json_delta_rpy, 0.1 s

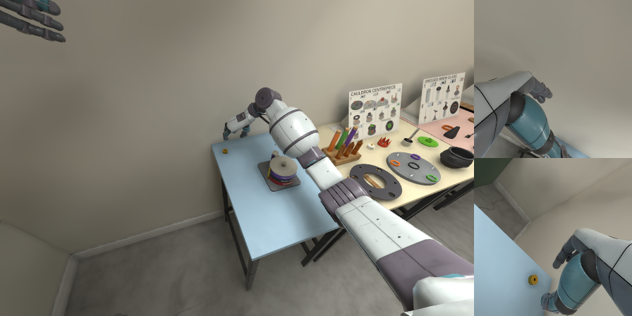R 834 -90 993, 41 8 -91, -14 99 2, 35, tips 21 20 153, 21 96 154, 9 54 92. L 657 308 1470, 40 -79 -46, -76 -57 32, 119, tips 21 14 152, 30 -130 154, 6 -130 154. Base. Camera 152 -11 1516, 71 -10 -70, -13 -99 0

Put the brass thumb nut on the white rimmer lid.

{"right": {"position": {"x": 8.9, "y": 10.4, "z": -18.6}}}
